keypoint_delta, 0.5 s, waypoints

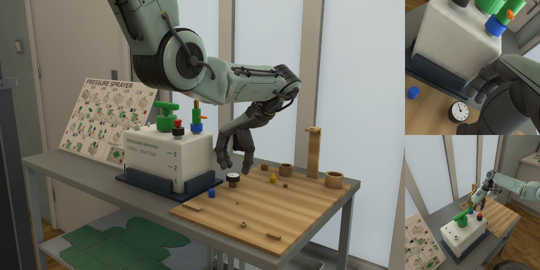R 88 315 912, 0 100 0, -68 0 73, 48, tips 19 23 148, 31 89 150, 8 90 150, -13 49 80. Base. Camera 385, 0 24 97, 100 1 0

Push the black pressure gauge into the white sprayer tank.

R496510496503500497497500503t500500500i500500500m500500500r500500499 B500500500
